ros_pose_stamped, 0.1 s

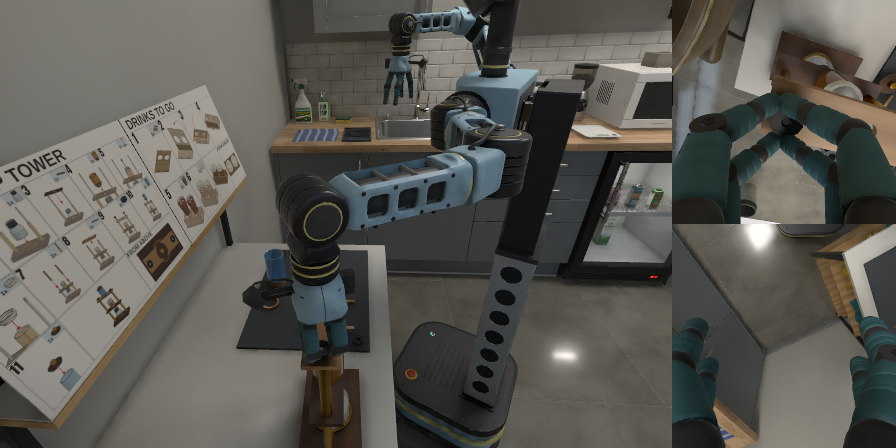R 377 -160 478, 0 0 -100, 0 100 0, 112, tips 19 -66 131, 19 66 131, -19 66 131, -19 -66 131. L 75 753 318, 0 0 -100, 75 -66 0, 0, tips 20 3 127, 19 -10 131, -19 -9 131, -19 4 128. Base. Camera -142 1022 719, 49 -71 -50, -84 -55 -3
right_pose: {position: {x: 0.3775, y: -0.1600, z: 0.4782}, orientation: {x: 0.000, y: -1.000, z: 0.000, w: 0.001}}
right_gripper: {position: 0.1117}
right_thumb: {thumb_x: 0.0186, thumb_y: -0.0658, thumb_z: 0.1312}
right_index: {index_x: 0.0186, index_y: 0.0657, index_z: 0.1312}
right_middle: {middle_x: -0.0186, middle_y: 0.0657, middle_z: 0.1312}
right_ring: {ring_x: -0.0186, ring_y: -0.0657, ring_z: 0.1312}
left_pose: {position: {x: 0.0747, y: 0.7526, z: 0.3182}, orientation: {x: -0.912, y: -0.411, z: -0.001, w: 0.001}}
left_gripper: {position: 0.0000}
left_thumb: {thumb_x: 0.0198, thumb_y: 0.0030, thumb_z: 0.1275}
left_index: {index_x: 0.0186, index_y: -0.0097, index_z: 0.1313}
left_middle: {middle_x: -0.0186, middle_y: -0.0091, middle_z: 0.1309}
left_ring: {ring_x: -0.0186, ring_y: 0.0040, ring_z: 0.1284}
base: {forward: 0.0000, left: 0.0000, turn_left: 0.000}

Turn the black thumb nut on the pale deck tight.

right_pose: {position: {x: 0.3779, y: -0.1600, z: 0.4783}, orientation: {x: 0.000, y: -1.000, z: 0.000, w: 0.001}}
left_pose: {position: {x: 0.0756, y: 0.7518, z: 0.3142}, orientation: {x: -0.996, y: -0.091, z: 0.003, w: -0.002}}
left_thumb: {thumb_x: 0.0188, thumb_y: 0.0068, thumb_z: 0.1295}
left_index: {index_x: 0.0186, index_y: -0.0035, index_z: 0.1282}
left_middle: {middle_x: -0.0186, middle_y: -0.0039, middle_z: 0.1289}
left_ring: {ring_x: -0.0186, ring_y: 0.0031, ring_z: 0.1284}
base: {forward: 0.0000, left: -0.0001, turn_left: 0.000}
